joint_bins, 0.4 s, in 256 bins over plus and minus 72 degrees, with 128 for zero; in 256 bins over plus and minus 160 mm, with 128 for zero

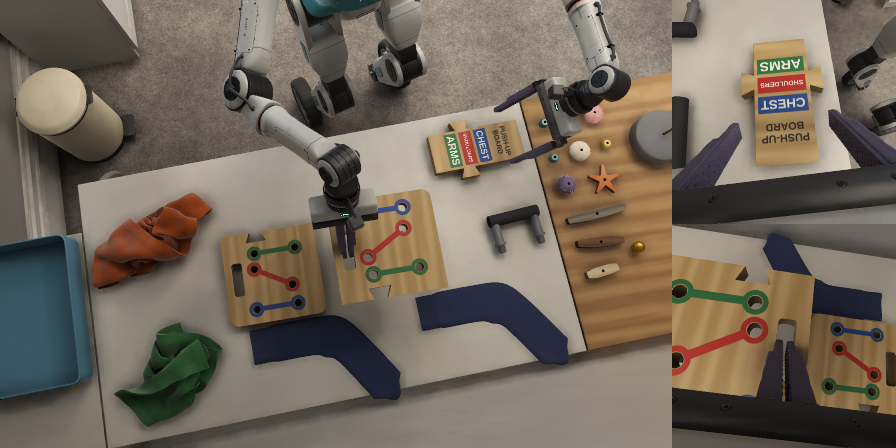R joints 67 37 -40 75 -138 94 33, 668 -369 167, 46 -15 -87, -28 -96 1, 4. L joints 65 21 -45 57 83 -97 -74, 571 114 76, -13 -52 -85, -98 20 3, 122. Torso joints 325. Base. Camera 781 -445 1282, -16 7 -99, 43 90 0

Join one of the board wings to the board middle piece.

128 128 128 128 128 128 128 60 128 126 127 126 128 129 123 243 128 128 128 128
